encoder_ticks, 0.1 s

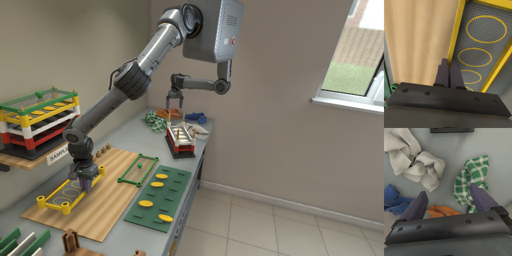R joints -13 2 -7 104 41 -91 1, 339 -260 982, 0 0 -100, 57 82 0, 94. L joints -14 57 -20 63 -45 -15 -13, 214 600 878, 0 1 -100, 95 31 0, 7. Torso joints 714. Base. Camera -460 1052 1546, 39 -81 -43, -87 -48 11
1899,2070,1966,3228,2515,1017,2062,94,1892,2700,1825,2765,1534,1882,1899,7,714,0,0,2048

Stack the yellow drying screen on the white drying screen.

1899,2070,1966,3228,2515,1017,2061,94,1777,2729,1871,2942,1549,1821,2017,0,714,0,0,2048
